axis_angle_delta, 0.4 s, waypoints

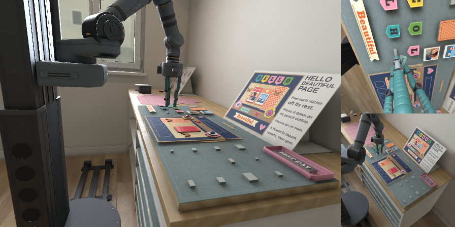R 457 77 74, 0 0 -100, 81 59 0, 33. Base. Camera 220 -791 251, 26 93 -25, 97 -25 7

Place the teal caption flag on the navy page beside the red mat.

position: 3.8 -8.7 0.2; rotation: -0.01 -0.01 -1.00 47.9; gripper: 2.8
base: 0.0 0.0 0.0
